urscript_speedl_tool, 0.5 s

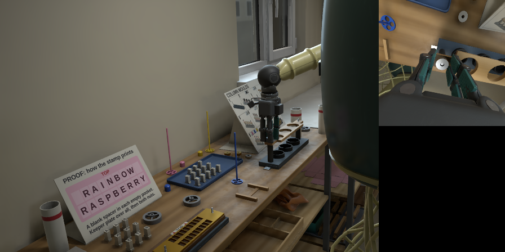R 275 432 1290, -1 100 1, 64 0 77, 34. Camera 558, -2 27 96, 100 8 0

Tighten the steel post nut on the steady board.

speedl(in_tool([0.000, 0.000, 0.000, 0.01, 0.00, -0.10]), a=5)
rq_move(228)
